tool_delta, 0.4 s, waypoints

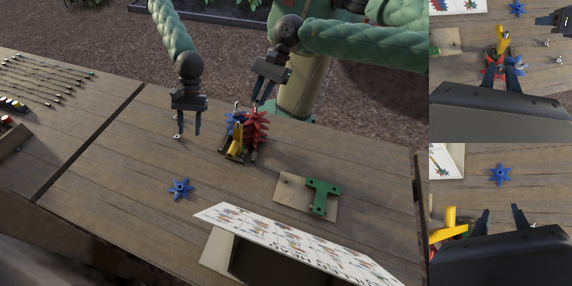R -118 565 496, -10 83 -55, -98 0 18, 47. L 113 492 555, -39 83 -41, -72 0 69, 22. Camera 698, -5 79 61, 100 6 0

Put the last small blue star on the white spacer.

R589512629476501536500 L500500500500500500478
